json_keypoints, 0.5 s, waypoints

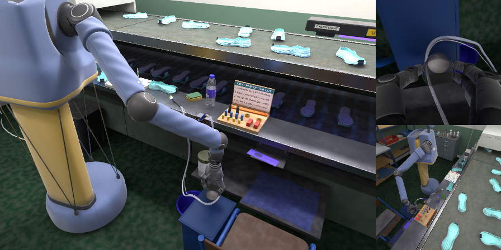R -10 -928 468, 1 0 -100, 47 88 0, 69, tips 0 -47 176, 15 45 178, -15 45 178. Base. Camera -1010 -1080 1562, 80 24 -55, 30 -96 1
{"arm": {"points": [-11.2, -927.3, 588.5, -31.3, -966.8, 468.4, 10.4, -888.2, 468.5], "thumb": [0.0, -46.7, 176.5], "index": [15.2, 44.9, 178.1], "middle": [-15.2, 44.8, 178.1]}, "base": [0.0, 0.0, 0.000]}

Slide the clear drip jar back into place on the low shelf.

{"arm": {"points": [-27.0, -949.2, 589.5, -43.7, -982.2, 469.5, -9.0, -916.8, 469.5], "thumb": [0.0, -42.4, 176.0], "index": [15.2, 40.7, 177.9], "middle": [-15.2, 40.6, 177.8]}, "base": [0.0, -0.1, 0.000]}
